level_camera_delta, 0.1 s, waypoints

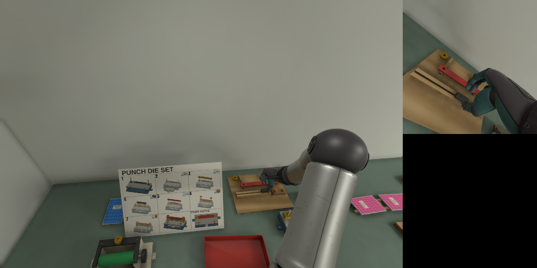R 317 765 585, 0 100 0, -12 0 99, 27, tips 15 26 124, 24 68 125, 6 68 126, -10 40 66, -21 39 59. Base. Camera 846, 0 61 79, 100 0 0

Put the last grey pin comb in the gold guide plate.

R500515500500500500500t500499500i500500500m500500500r500500500l500500500 B500500500
